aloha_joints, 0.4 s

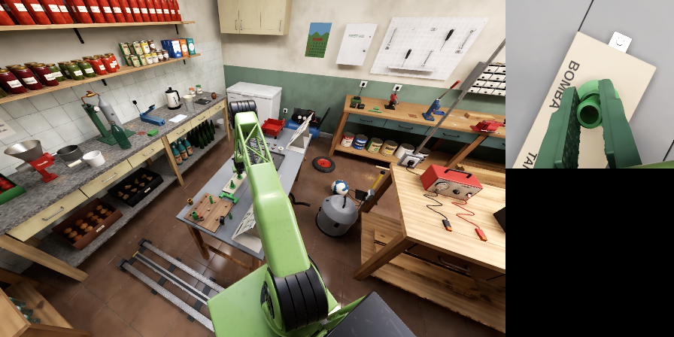R joints 16 69 95 -1 -13 1, 974 -253 60, 47 -13 -87, -26 -96 0, 18. Torso joints 893. Base. Camera 13 154 1041, 65 -36 -67, -49 -87 0
[0.271, 1.200, 1.662, -0.022, -0.228, 0.020, 0.18, 0.893, 0.000, 0.000, 0.000]

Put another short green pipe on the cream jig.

[0.272, 1.200, 1.661, -0.021, -0.226, 0.019, 0.43, 0.893, 0.000, 0.000, 0.000]
